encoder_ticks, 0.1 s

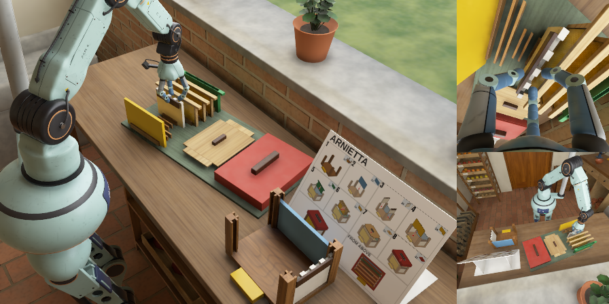R joints -38 40 98 -5 38 16, 405 327 127, 0 0 -100, 90 44 0, 34, tips 0 -25 147, 22 12 147, -22 13 146. Torso joints 315. Base. Camera 81 -1082 1131, 27 70 -66, 93 -36 0
1612,2503,3167,1995,2483,2231,34,0,-25,147,22,12,147,-22,13,146,315,0,0,2048

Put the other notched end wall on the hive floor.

1612,2503,3167,1995,2483,2231,24,0,-15,147,15,8,147,-15,9,146,315,0,0,2048
